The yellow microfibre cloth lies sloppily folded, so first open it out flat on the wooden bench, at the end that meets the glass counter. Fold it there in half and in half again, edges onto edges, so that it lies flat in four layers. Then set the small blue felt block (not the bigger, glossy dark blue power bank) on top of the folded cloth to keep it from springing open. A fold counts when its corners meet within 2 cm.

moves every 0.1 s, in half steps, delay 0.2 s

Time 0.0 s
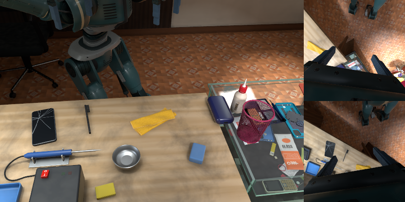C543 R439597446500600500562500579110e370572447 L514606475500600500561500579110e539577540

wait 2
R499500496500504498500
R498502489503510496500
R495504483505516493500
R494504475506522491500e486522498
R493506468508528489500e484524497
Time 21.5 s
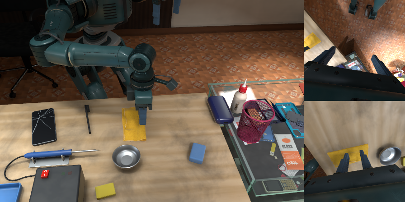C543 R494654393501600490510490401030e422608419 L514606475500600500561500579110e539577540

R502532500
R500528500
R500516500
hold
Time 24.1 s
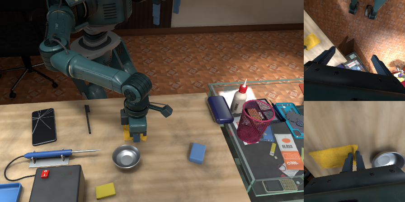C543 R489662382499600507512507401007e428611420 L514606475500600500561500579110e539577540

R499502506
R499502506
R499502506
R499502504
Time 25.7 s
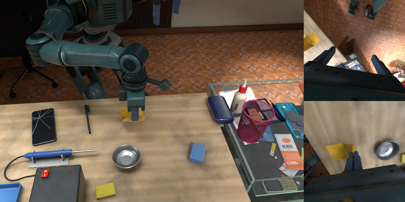C543 R488647392500600495512495401002e417605419 L514606475500600500561500579110e538577540

R497500540468500496500
R498506536472500495500
R497508526478500496500
R497508518486500498500
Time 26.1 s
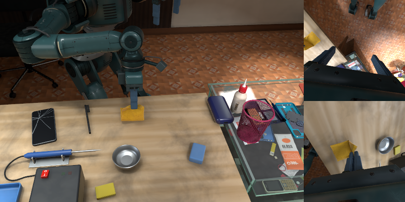C543 R487646401503596471511471405002e411605419 L514606475500600500561500579110e538577540

R498504510
hold
hold
hold
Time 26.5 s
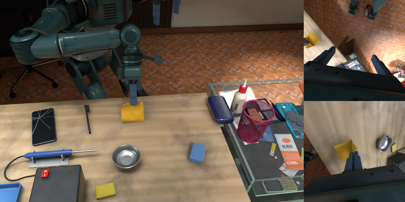C543 R486647405505593463510463408002e410605420 L514606475500600500561500579110e538577540

R499508508496500501500
R497518516492500501500
R494526525488498498500
R491530529486500498500
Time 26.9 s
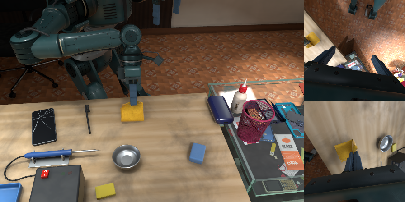C543 R486649406504592460510460409002e410606419 L514606475500600500561500579110e538577540

R494532523488500498500
R497530516492500499500
R498528512494500499500
R500522510496500499514
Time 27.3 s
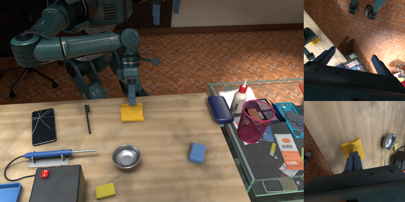C543 R484656411506588453510452413002e409608419 L514606475500600500561500579110e538577540

R501512508498500500507
R499504506500500500514
R498500510506500501500
R498498512510500502500
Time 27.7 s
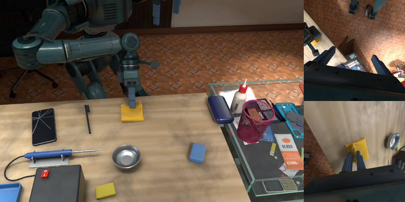C543 R484659413506587451510450414009e409609419 L514606475500600500561500579110e538577540

R498498510512500502500
R499500506512500502500
R499502508518500501500
R498504512524500502504
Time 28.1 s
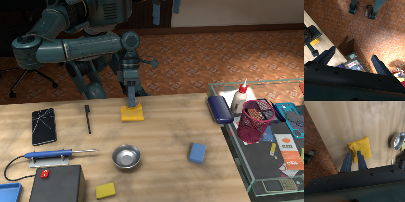C543 R484659415505590457510457410018e409609419 L514606475500600500561500579110e538577540

R497504516530500505500
R499502520532500506506
R497498526532500504500
R497488528530500503526
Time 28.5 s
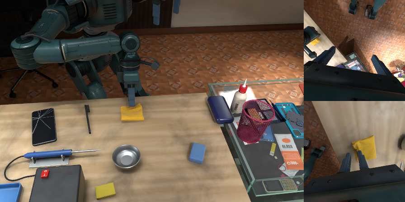C543 R483659419502598478511478403028e409609419 L514606475500600500561500579110e538577540

R498464510526500503500
R501442484522500502539e504478501
R505442458514500502500
R507454446504500501530
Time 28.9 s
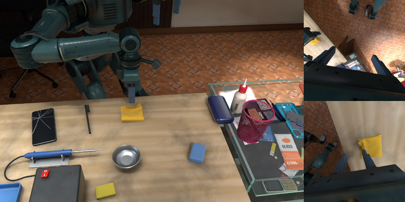C543 R483652420501600499512499401055e409607419 L514606475500600500561500579110e538577540

R506470454
R502482468
R501490484
hold
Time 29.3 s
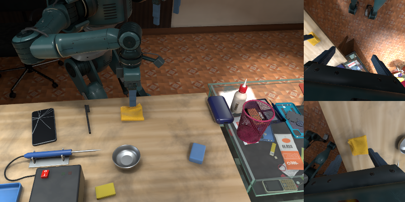C543 R484644411500600501512501401085e412605419 L514606475500600500561500579110e538577540

hold
hold
R508502491501504496500
R518502481501506492503
R530504471500510486500
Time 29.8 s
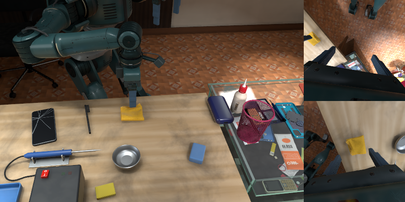C543 R485644410501600500511500401085e412605419 L514606475500600500561500579110e539577540

R539506460500516480504
R547506449501518474500
R552506446499520471500
R554506445497520471500
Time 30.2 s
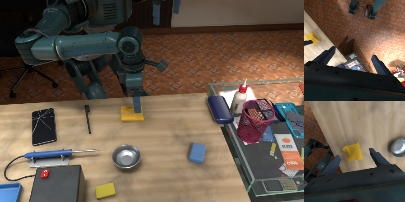C543 R492645402513599501502500400089e414606419 L514606475500600500561500579110e538577540

R555506443497520471504
R555506443495520469500
R554506445495520469500
R554506445493522470500
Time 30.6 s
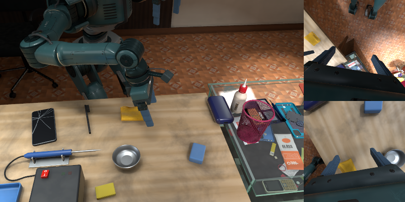C543 R504646390534594496486500401093e417609419 L514606475500600500561500579110e538577540

R554506445491522472504e518510499
R552506448492518474500e520508501
R544504455492516476500
R534502467493512483500
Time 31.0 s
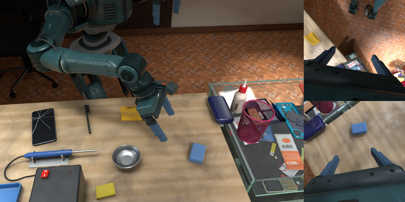C543 R516647378552584485471500404097e422612419 L514606475500600500561500579110e539577540

R522500479494508489500
R510500490497504493500
hold
hold
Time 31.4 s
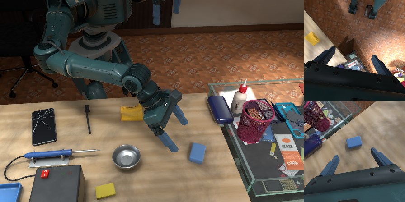C543 R522648371559577477463500407097e424613420 L514606475500600500561500579110e538577540

R509508495500500500497
R519516493500500500494
R526522490500498500500
R526524488500496500497
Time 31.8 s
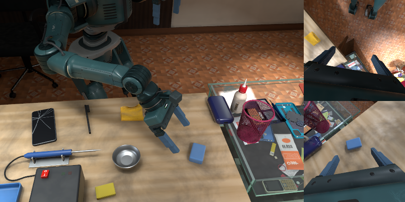C543 R524649370560577477463501407092e427614420 L514606475500600500561500579110e538577540

R526524488
R528524489500498500496
R528524489498496500500
R528524489498496500500
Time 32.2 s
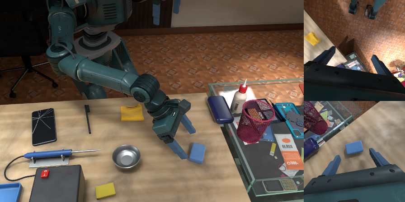C543 R530654368560577478465501406085e436616422 L514606475500600500561500579110e538577540

R526522488500498500500
R520518491500498500500
R511510496
R502502498500500500497
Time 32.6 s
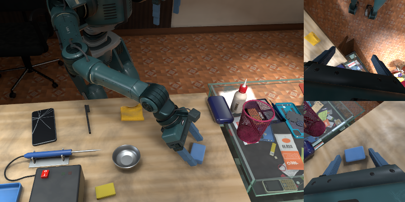C543 R536659365561577480467501405084e446618426 L514606475500600500561500579110e538577540

hold
R500498500500500500484
hold
hold
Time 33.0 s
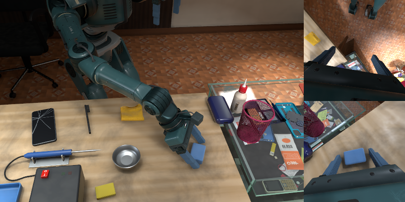C543 R536660365561577480468501405084e447618426 L514606475500600500561500579110e538577540

hold
R502498500500500500488
hold
R500500500
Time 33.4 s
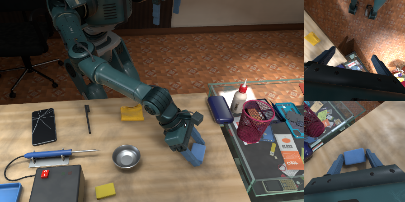C543 R536660365561577480468501405064e447618426 L514606475500600500561500579110e538577540

R500500500500500500495
R500500500500500500490
R500500500500500500490
R498500502500500500490
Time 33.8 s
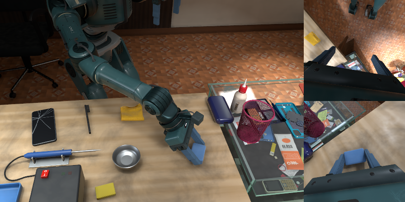C543 R536660365561577480468501405059e447618426 L514606475500600500561500579110e538577540

R493492503
R487484504
R479472504
R472468509
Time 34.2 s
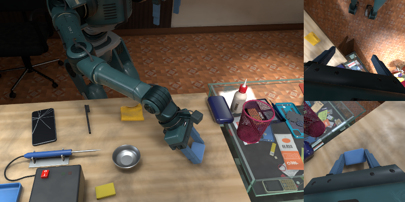C543 R535658366561577480468501405059e444617425 L514606475500600500561500579110e538577540

R476472508
R483480505500500500500
R491490503
R498496502
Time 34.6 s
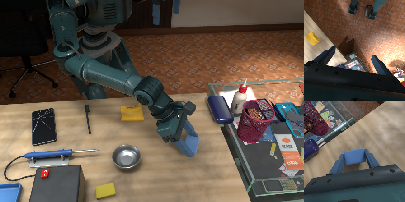C543 R530652367561577480468500405059e436615422 L514606475500600500561500579110e539577540

hold
hold
R495500503500506500500
R488498508500512500500
R479496517500520500500
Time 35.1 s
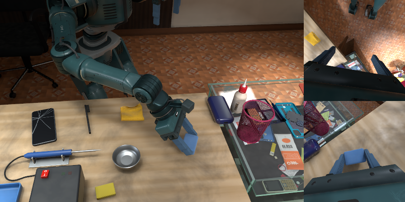C543 R530651368561577479467500406059e435615422 L514606475500600500561500579110e538577540

R473496526500528500500
R467496529500532500500
R464494530500536500500
R464494532500538500500
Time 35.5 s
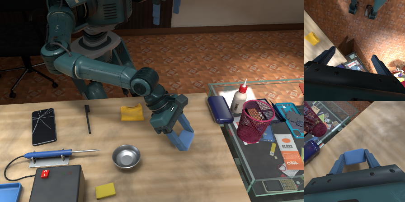C543 R525651372556577469451500413059e425613420 L514606475500600500561500579110e538577540

R464494532500538500500
R464494532500538498500
R464494532500538498500
R464494532500538500500
